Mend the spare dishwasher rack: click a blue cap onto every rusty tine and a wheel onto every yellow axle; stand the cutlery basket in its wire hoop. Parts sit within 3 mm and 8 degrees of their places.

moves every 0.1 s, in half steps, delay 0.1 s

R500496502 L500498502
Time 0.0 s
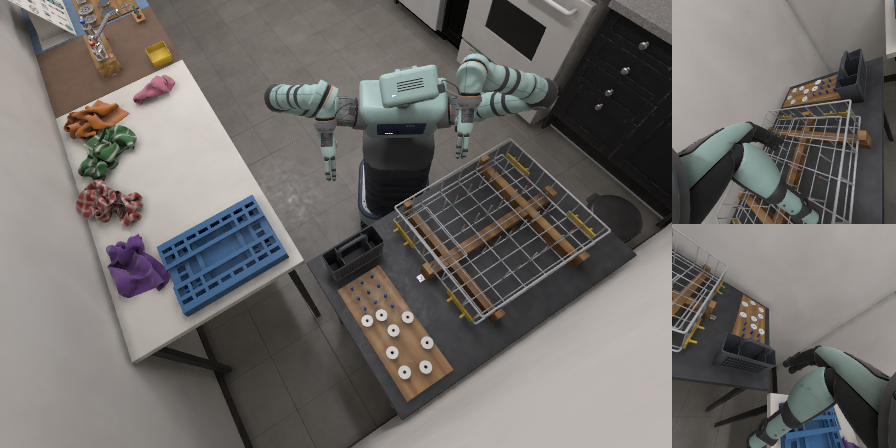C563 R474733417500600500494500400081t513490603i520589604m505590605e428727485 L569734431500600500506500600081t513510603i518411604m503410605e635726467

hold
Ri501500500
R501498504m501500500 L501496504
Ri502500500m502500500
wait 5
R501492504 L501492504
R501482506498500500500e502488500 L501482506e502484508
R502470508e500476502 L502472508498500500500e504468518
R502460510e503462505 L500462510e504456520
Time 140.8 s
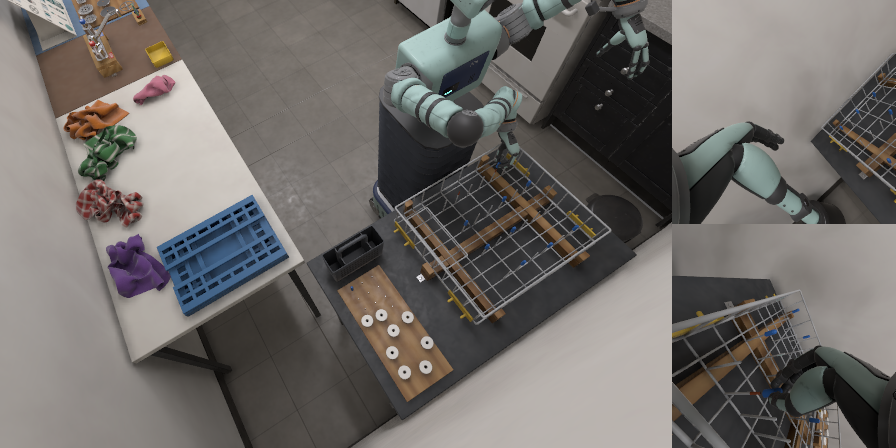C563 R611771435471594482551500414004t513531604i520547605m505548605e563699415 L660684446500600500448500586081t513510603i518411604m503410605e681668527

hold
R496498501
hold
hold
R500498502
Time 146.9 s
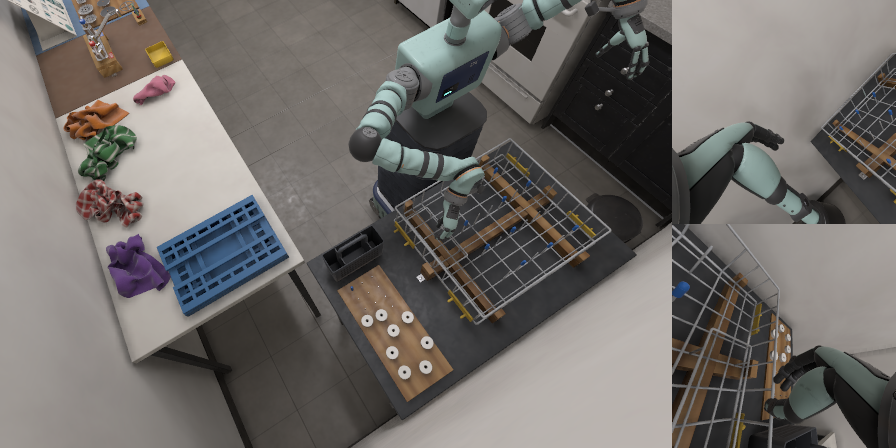C563 R549764371467594506484500401020t513523604i520555605m505555605e499703410 L659684446500600500448500586081t513510603i518411604m503410605e681668527

R402516456498524502500
R404524458498526500500
R404530458498526500500
R404532460500524500500
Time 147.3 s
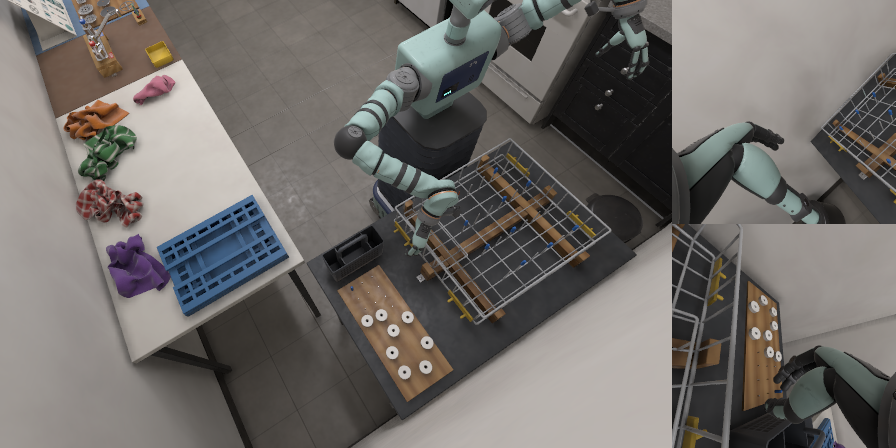C563 R527769361468594512465500406020t513523604i520555605m505555605e489705415 L659684446500600500448500586081t513510603i518411604m503410605e681668527

R405532462500524500500
R405534462498524500500
R405534462498526502500
R405534462498526502500
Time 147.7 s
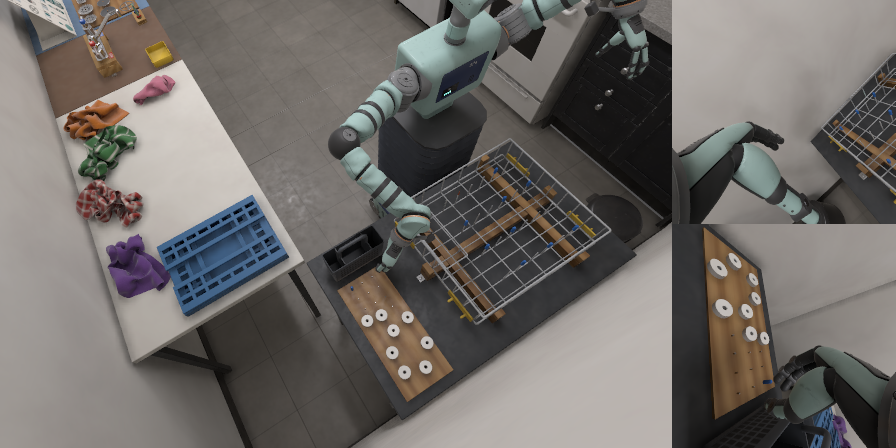C563 R506778352471594518448501414020t513523604i520555605m505555605e484709417 L659684446500600500448500586081t513510603i518411604m503410605e681668527

R407534461498524500500
R416538466498522500500
R431542473498520500500
R458546484498512500500
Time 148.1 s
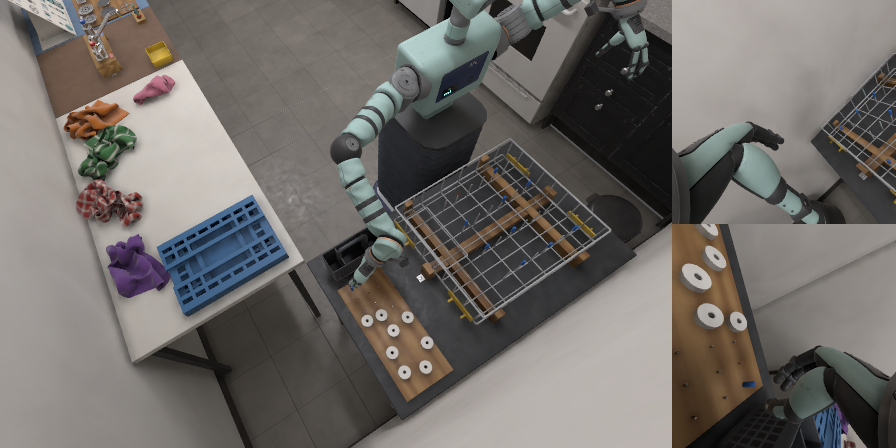C563 R486786344475594524433501426020t513523604i520555605m505555605e485714415 L659684446500600500448500586081t513510603i518411604m503410605e681668527

R485544495
R500526500
hold
hold
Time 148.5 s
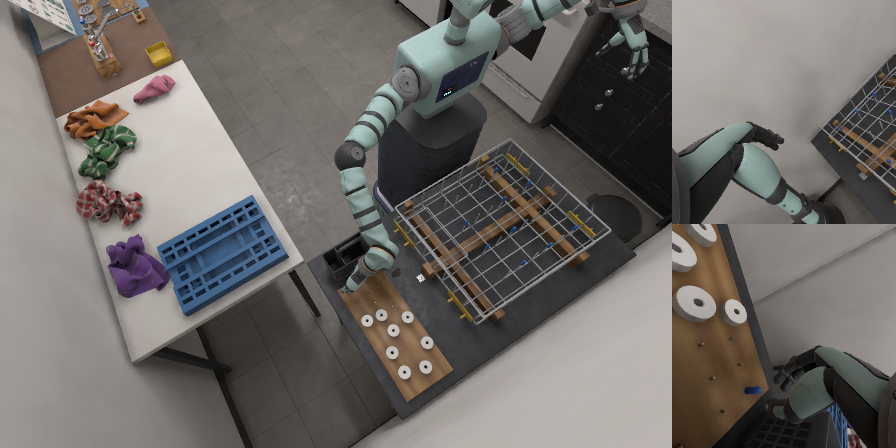C563 R483794342475594524431500428020t513523604i520555605m505555605e488720413 L659684446500600500448500586081t513510603i518411604m503410605e681668527

hold
hold
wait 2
R503494504
hold
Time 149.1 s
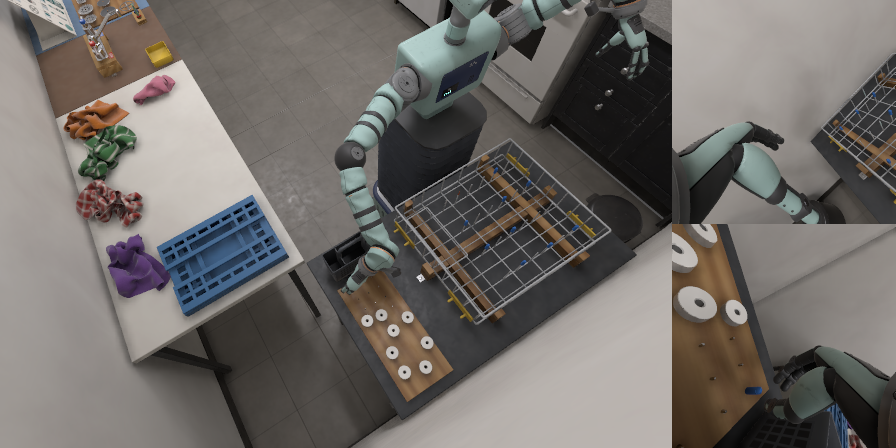C563 R483794342475594524431500428020t513523604i520555605m505555605e488720413 L659684446500600500448500586081t513510603i518411604m503410605e681668527

hold
hold
R502504502
R504514501
R502518502
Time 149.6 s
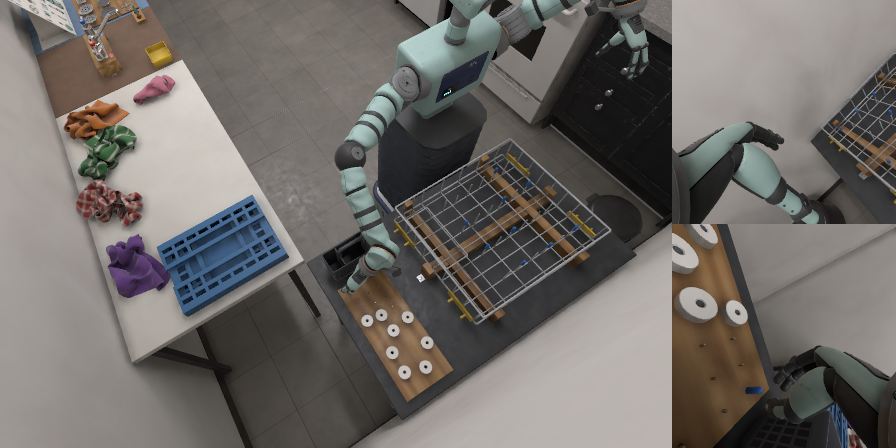C563 R483795342475594524431500428020t513523604i520555605m505555605e488720413 L659684446500600500448500586081t513510603i518411604m503410605e681668527

R500522502
R500522502e515510491
R500518502t500502500i500498500m500498500
R502510502t500505500i500495500m500495500
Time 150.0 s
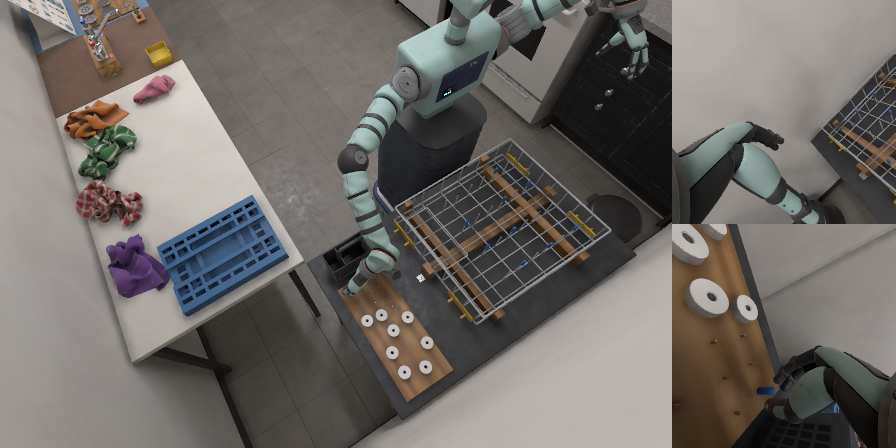C563 R483800341475594524431500428020t513523604i520555605m505555605e490722411 L659684446500600500448500586081t513510603i518411604m503410605e681668527

R501504504
Rt499505500i500495500m500495500
Rt499504500i500495500m500495500
Rt500504500
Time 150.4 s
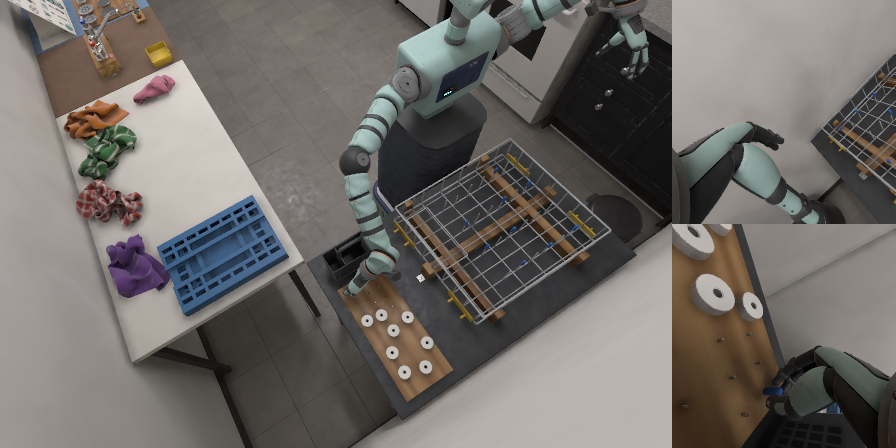C563 R483802341475594524431500428011t513528604i520551605m505551605e491723411 L659684446500600500448500586081t513510603i518411604m503410605e681668527

Rt500504499i499498499m500498499
hold
Rt500505498i499498499m500498499
R500492502t500504499
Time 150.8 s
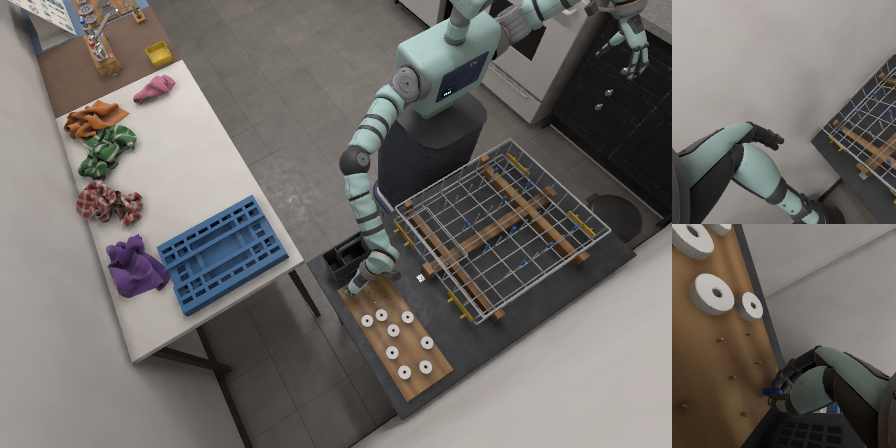C563 R483802341475594524431500428005t513530604i520548605m505548605e491723411 L659684446500600500448500586081t513510603i518411604m503410605e681668527

R503472504i500497500
R505450507
R522434520500494500500
R544428536500490500500
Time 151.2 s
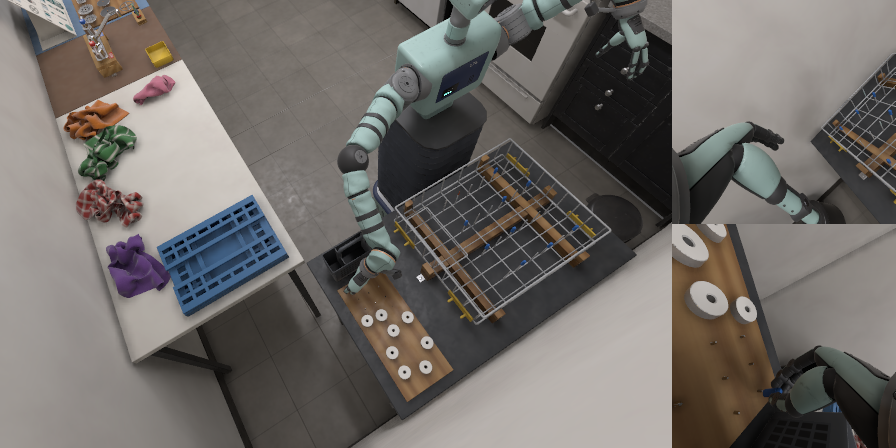C563 R484795342475594524431500427004t512531604i520547605m506548605e487718413 L659684446500600500448500586081t513510603i518411604m503410605e681668527

R561434551500486500500
R573444559500482500500
R578448562502480500500
R580448564502480500500
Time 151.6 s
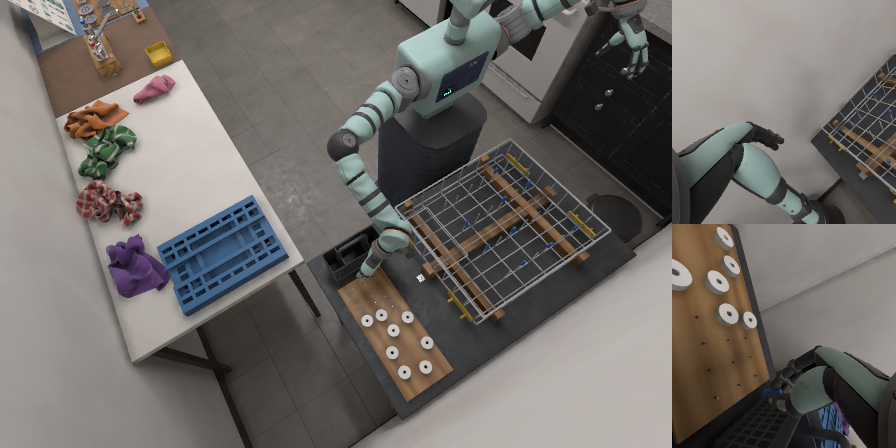C563 R496784351473594520439499421004t512531604i520547605m506548605e482711418 L659684446500600500448500586081t513510603i518411604m503410605e681668527

R580448564502482500500
R580448564502482502500
R580448564502482500500
R580450566502480500500
